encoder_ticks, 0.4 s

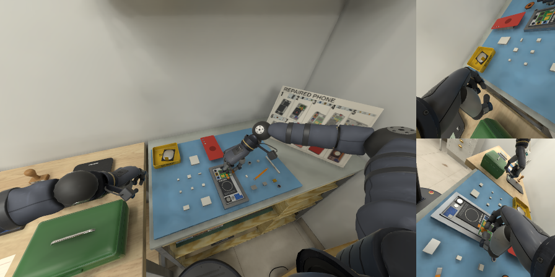R joints 85 61 -104 103 122 -53 -68, 447 -207 931, -4 4 -100, -6 100 4, 0, tips 17 35 106, 19 56 108, 7 44 67, -10 41 59, -22 40 53. L joints 82 63 -98 133 46 -58 57, 440 168 969, 0 0 -100, -90 43 0, 6, tips 18 -32 106, 18 -61 108, 7 -43 74, -10 -40 66, -21 -39 59. Torso joints 739. Base. Camera 131 -20 1456, 71 -18 -68, -24 -97 0
3011,2741,862,3216,3438,1445,1271,0,17,35,106,19,56,108,7,44,67,-10,41,59,-22,40,53,2986,2765,928,3563,2574,1393,2695,6,18,-32,106,18,-61,108,7,-43,74,-10,-40,66,-21,-39,59,739,0,0,2048

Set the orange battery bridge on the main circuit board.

3006,2696,843,3203,3426,1484,1300,0,18,39,104,20,53,106,7,44,67,-10,41,60,-21,40,54,2984,2765,927,3562,2571,1395,2696,6,18,-32,106,18,-61,108,7,-44,73,-10,-40,65,-21,-39,60,741,0,0,2048
